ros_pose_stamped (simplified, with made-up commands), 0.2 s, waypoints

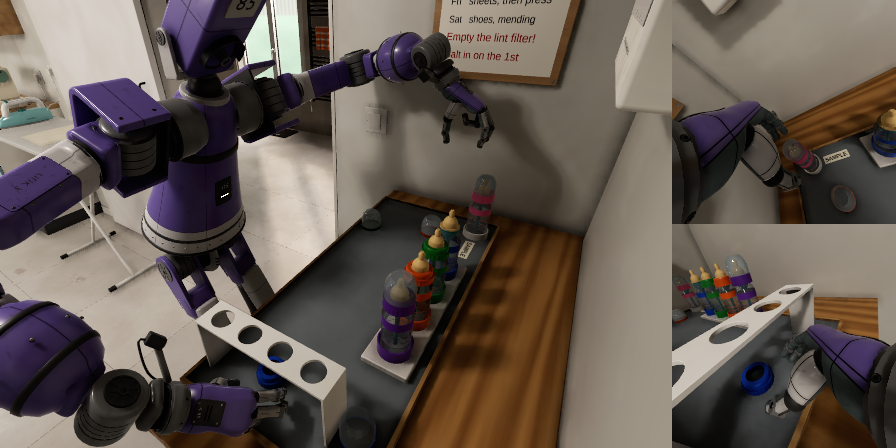R 412 -300 919, -18 66 -73, 97 26 -1, 72, tips 15 3 124, 24 90 125, 7 90 125, -10 40 66. L 526 373 1174, 1 0 -100, -99 -17 -1, 65, tips 15 -7 124, 24 -87 125, 6 -87 125, -10 -40 66. Base. Camera 733 -527 1477, -47 71 -53, 84 54 -2
right_pose: {position: {x: 0.4120, y: -0.3000, z: 0.9188}, orientation: {x: -0.568, y: -0.737, z: -0.221, w: 0.291}}
right_gripper: {position: 0.0716}
right_thumb: {thumb_x: 0.0153, thumb_y: 0.0033, thumb_z: 0.1239}
right_index: {index_x: 0.0239, index_y: 0.0899, index_z: 0.1252}
right_middle: {middle_x: 0.0066, middle_y: 0.0901, middle_z: 0.1249}
right_ring: {ring_x: -0.0098, ring_y: 0.0405, ring_z: 0.0657}
left_pose: {position: {x: 0.5263, y: 0.3732, z: 1.1744}, orientation: {x: -0.765, y: 0.644, z: -0.002, w: 0.005}}
left_gripper: {position: 0.0651}
left_thumb: {thumb_x: 0.0151, thumb_y: -0.0068, thumb_z: 0.1242}
left_index: {index_x: 0.0238, index_y: -0.0870, index_z: 0.1253}
left_middle: {middle_x: 0.0059, middle_y: -0.0868, middle_z: 0.1251}
left_ring: {ring_x: -0.0098, ring_y: -0.0405, ring_z: 0.0661}
base: {forward: 0.0000, left: 0.0000, turn_left: 0.000}

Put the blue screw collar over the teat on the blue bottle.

right_pose: {position: {x: 0.4041, y: -0.2700, z: 0.9139}, orientation: {x: -0.567, y: -0.738, z: -0.221, w: 0.292}}
right_gripper: {position: 0.0670}
right_thumb: {thumb_x: 0.0153, thumb_y: 0.0083, thumb_z: 0.1239}
right_index: {index_x: 0.0239, index_y: 0.0859, index_z: 0.1252}
right_middle: {middle_x: 0.0066, middle_y: 0.0871, middle_z: 0.1249}
right_ring: {ring_x: -0.0098, ring_y: 0.0404, ring_z: 0.0658}
left_pose: {position: {x: 0.5263, y: 0.3733, z: 1.1741}, orientation: {x: -0.765, y: 0.644, z: -0.002, w: 0.004}}
left_gripper: {position: 0.0652}
left_thumb: {thumb_x: 0.0151, thumb_y: -0.0065, thumb_z: 0.1242}
left_index: {index_x: 0.0238, index_y: -0.0874, index_z: 0.1252}
left_middle: {middle_x: 0.0058, middle_y: -0.0876, middle_z: 0.1250}
left_ring: {ring_x: -0.0098, ring_y: -0.0403, ring_z: 0.0653}
base: {forward: -0.0001, left: 0.0001, turn_left: 0.000}
